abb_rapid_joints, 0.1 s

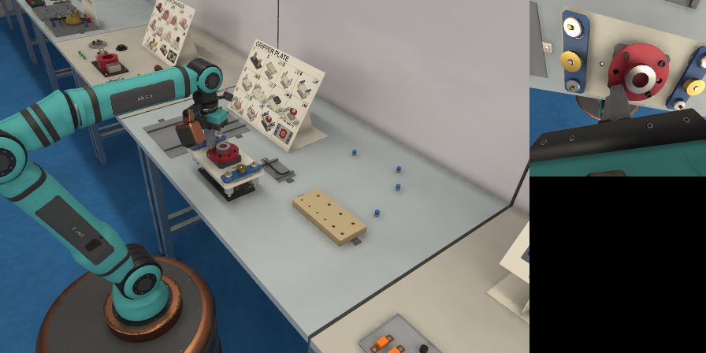R joints -18 -27 120 -1 87 160, 369 97 985, 1 -1 -100, 62 -79 1, 0. Base. Camera 110 -1021 1700, 29 75 -59, 93 -37 -1
MoveAbsJ [-17.9,-26.9,119.7,-0.5,86.9,159.8], vmax, fine, tool0;
g_MoveTo 0.0;
Set_base [0.0,0.0,0.0];

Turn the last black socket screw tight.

MoveAbsJ [-17.5,-26.8,120.1,0.2,86.6,167.5], vmax, fine, tool0;
Set_base [0.0,0.1,0.0];
